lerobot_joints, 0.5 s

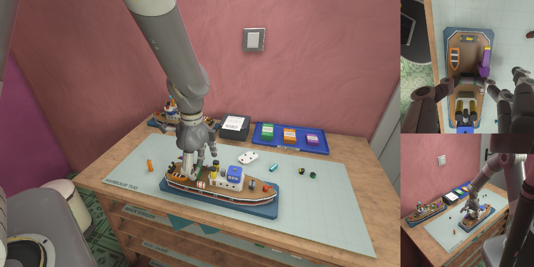R joints 3 25 18 123 -23 37 -11, 491 102 77, 1 1 -100, 90 44 2, 31, tips 0 -28 175, 30 104 172, 0 26 178, -30 95 176. Torso joints 702. Base. Camera 191 -269 505, 56 64 -53, 73 -68 -5
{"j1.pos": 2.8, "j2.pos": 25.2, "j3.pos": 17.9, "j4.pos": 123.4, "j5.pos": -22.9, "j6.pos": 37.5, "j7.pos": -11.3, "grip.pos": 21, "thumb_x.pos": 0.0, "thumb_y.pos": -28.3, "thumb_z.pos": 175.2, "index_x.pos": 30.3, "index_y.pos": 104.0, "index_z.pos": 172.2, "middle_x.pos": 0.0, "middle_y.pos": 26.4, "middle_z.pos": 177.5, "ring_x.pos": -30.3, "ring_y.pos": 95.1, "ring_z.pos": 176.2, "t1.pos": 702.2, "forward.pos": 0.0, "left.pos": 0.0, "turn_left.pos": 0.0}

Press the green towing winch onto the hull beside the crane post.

{"j1.pos": 2.9, "j2.pos": 24.9, "j3.pos": 18.1, "j4.pos": 123.4, "j5.pos": -22.8, "j6.pos": 37.9, "j7.pos": -11.5, "grip.pos": 30, "thumb_x.pos": 0.0, "thumb_y.pos": -36.8, "thumb_z.pos": 175.4, "index_x.pos": 30.3, "index_y.pos": 113.9, "index_z.pos": 165.6, "middle_x.pos": 0.0, "middle_y.pos": 34.1, "middle_z.pos": 177.8, "ring_x.pos": -30.3, "ring_y.pos": 109.1, "ring_z.pos": 168.2, "t1.pos": 702.2, "forward.pos": 0.0, "left.pos": 0.0, "turn_left.pos": 0.0}
